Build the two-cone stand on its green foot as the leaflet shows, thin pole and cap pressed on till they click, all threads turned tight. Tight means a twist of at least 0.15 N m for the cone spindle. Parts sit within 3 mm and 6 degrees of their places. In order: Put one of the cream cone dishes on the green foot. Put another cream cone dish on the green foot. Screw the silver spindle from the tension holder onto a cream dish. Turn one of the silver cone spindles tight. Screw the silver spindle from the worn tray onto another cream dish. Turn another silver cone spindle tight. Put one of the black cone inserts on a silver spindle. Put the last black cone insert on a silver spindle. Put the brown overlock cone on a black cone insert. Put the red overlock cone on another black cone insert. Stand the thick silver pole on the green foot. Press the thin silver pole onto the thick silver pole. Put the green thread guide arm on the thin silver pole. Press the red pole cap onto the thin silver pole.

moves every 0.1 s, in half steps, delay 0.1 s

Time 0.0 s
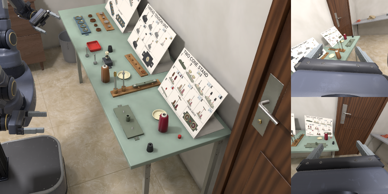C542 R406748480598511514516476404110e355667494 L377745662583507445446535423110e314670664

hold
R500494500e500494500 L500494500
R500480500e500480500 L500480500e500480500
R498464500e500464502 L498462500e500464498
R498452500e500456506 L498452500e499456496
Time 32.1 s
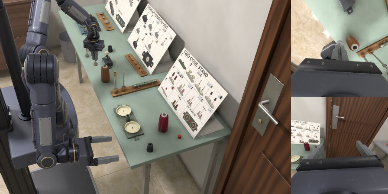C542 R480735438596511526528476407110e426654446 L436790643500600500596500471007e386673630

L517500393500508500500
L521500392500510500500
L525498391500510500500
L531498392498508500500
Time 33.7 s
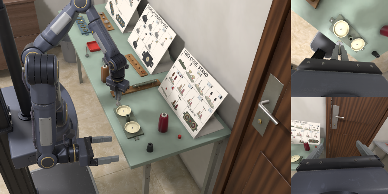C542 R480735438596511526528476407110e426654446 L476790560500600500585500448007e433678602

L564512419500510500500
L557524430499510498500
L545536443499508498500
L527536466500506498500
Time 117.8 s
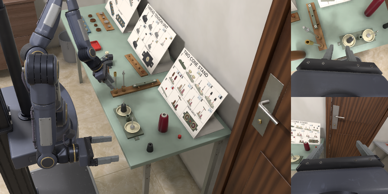C542 R480735438596511526528476407110e426654446 L464786587552586503507499400040e410672619

L441482595501478502500
L458488603500478502500
L473490609500478502500
L486494614500480502500
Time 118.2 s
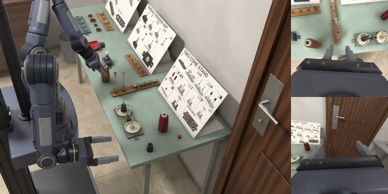C542 R479735438596511526528476407110e426654446 L453783608549586512524499403040e391665620

L496496613502480500500
L503498610502480500500
L506498600500482500500
L507498578500486500500
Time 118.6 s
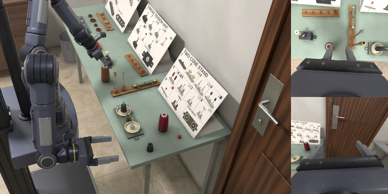C542 R479735438596511526528476407110e426654446 L453782632547587519538500407040e387663619

L504500549502492500500
L500498523502496500500
L498498508
hold
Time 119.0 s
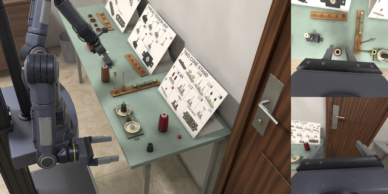C542 R480735438596511526528476407110e426654446 L454782641545587521543500410040e390663618

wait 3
L499500498
hold
L499500498
hold
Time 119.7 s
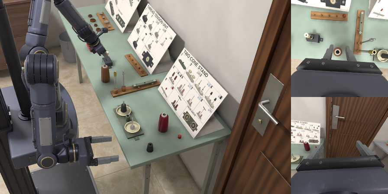C542 R480735438596511526528476407110e426654446 L454782641545587522543500410040e390663618

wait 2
R500500500
R501508502501498502500
R508520510506494508500
R514532518509488515500
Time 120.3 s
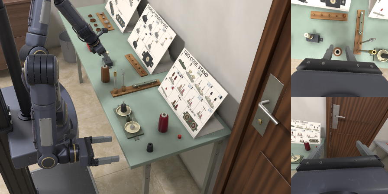C542 R480737439595512527529477407110e427655445 L454782641545587522543500410040e390663618

R520546526511484521500
R525560533512480526500
R528572544513476532500
R528580552510474535500
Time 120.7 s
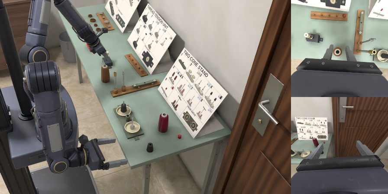C542 R485748445588524541544492411110e428657440 L454782641545587522543500410040e390663618

R528588561507472539500e541528469
R529592567502470542500e552532472
R530594571496470542500e557534477
R529596575490472541500
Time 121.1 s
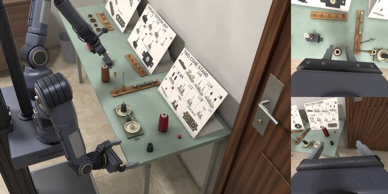C542 R492767459567545560562511422110e437664433 L454782641545587522543500410040e390663618

R530592578484474537500
R530584578480476532500
R532578578475478527500
R532568576472482520500
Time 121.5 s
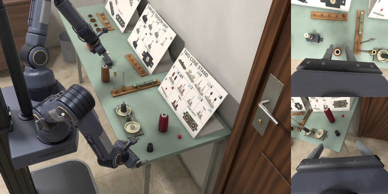C542 R500787476540566564572521434110e452673430 L454782641545587522543500410040e390663618

R536560577469484515500e574534535
R535550575471488509500e566532539
R535540573473490501500e562530549
R532530568476492498500e551524550
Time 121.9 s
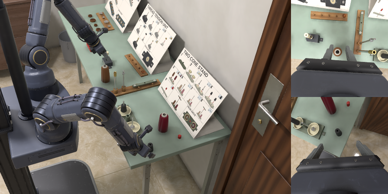C542 R508800492525582552577515438110e468680437 L454782641545587522543500410040e390663618

R529522565481496495500e546522549 L498498500
R527514558483498494500e536518546
R517508546487498495500e528514538
R512504534491498494500e520510528
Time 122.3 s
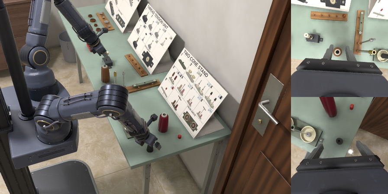C542 R515805506526588540580504440110e478685447 L454782641545587522543500410040e390663618

R509502523e512508517
R502500509499500498500
hold
R498498500
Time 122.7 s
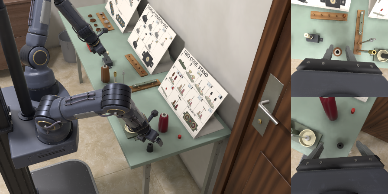C542 R516805510528588538580500440110e481687451 L454782641545587521543500410040e390663618

hold
R498500500500500500460
R498502500500500500460
R498508500500500500460
R500516500500500500460
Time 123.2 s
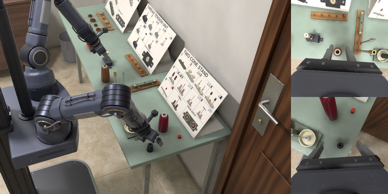C542 R516806510528588538580500440106e481687451 L454782641545587522543500410040e390663618

R500526500500500500464
R498534500
R498540500
R498540500
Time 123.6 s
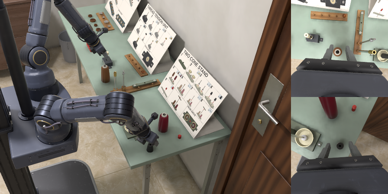C542 R517811510528588537580500440056e484694447 L454782641545587522543500410040e390663618

R498538500500502500493
R498528500
R498516500500500500500
R498506500
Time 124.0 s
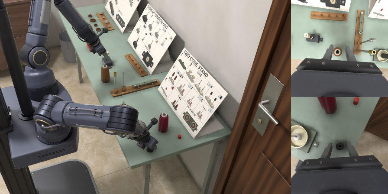C542 R517819510528588537579500439049e487704443 L454782641545587522543500410040e390663618

hold
hold
R498498500500500500471
hold
hold
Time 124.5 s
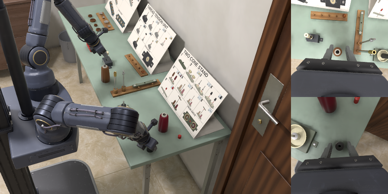C542 R517820510528588537580500440049e487705443 L454782641545587522543500410040e390663618

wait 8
R498498500
hold
hold
R496486501
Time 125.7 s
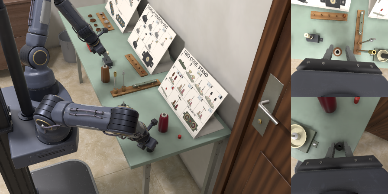C542 R517820510528588537580500440029e487705443 L454782641545587522543500410040e390663618

R493472504
R486450515
R479434526
R467428539
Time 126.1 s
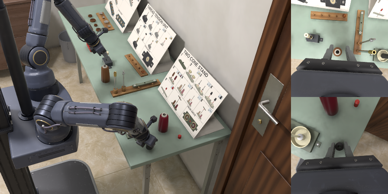C542 R515814511528588537580500440029e485699445 L454782641545587522543500410040e390663618

R458428551
R452430560
R451434564
R448440567
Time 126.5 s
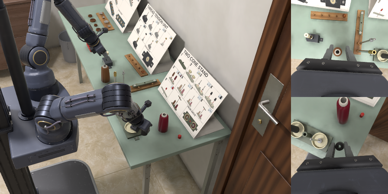C542 R508799522528588537580500439029e481685453 L454782641545587522543500410040e390663618

R449450565
R452470558
R461490550500500498500e518512527
R473506532
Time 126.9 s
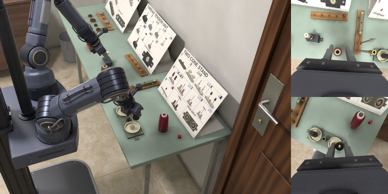C542 R497789536528589537580500439029e478678462 L454782641545587522543500410040e390663618

R485512517
R494508507
R498502501502500500500
hold
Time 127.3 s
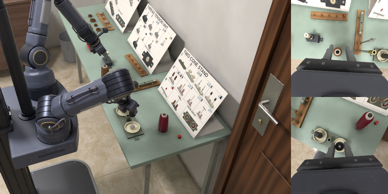C542 R494791541529588537580499439029e482682465 L454782641545587522543500410040e390663618

hold
R500506500498500500500
R500514500496500499500
R500520500496500499500
